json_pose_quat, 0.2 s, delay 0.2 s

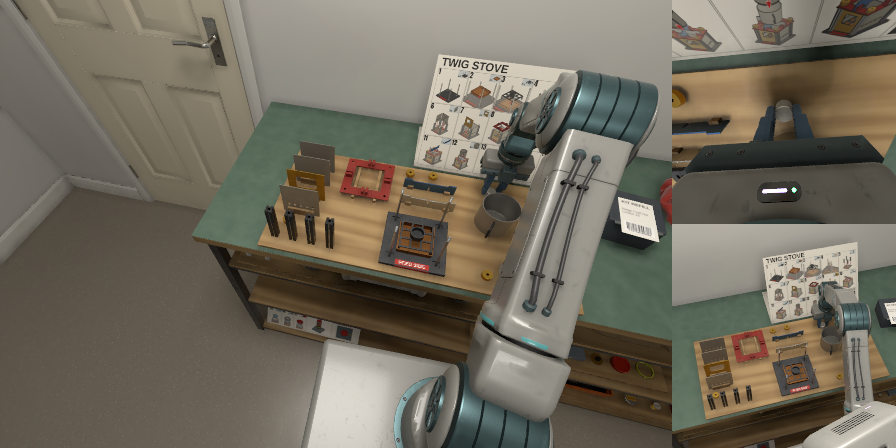R 657 -134 37, 0 0 -100, -4 -100 0, 24. Camera -5 164 709, 57 11 -81, 19 -98 0
{"arm": {"position": [0.657, -0.134, 0.037], "rotation": [0.001, -1.000, 0.021, 0.000], "gripper": 0.024}}

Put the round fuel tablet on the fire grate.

{"arm": {"position": [0.648, -0.124, 0.095], "gripper": 0.018}}
